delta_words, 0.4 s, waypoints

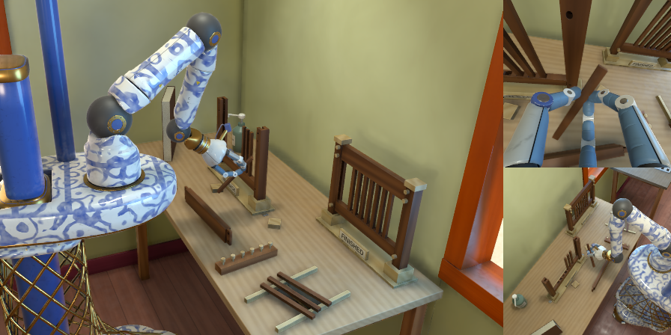R -6 752 1536, 76 60 25, 13 24 -96, 9, tips 0 -19 146, 7 7 144, -7 7 144. Base. Camera 1635, 2 44 90, 100 -4 0

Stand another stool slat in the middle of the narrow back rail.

R left 71 up 20 away 126 tipnear 4 ccw 4 tipright 25 close 9t500509497i496495497m504495497 B500500500
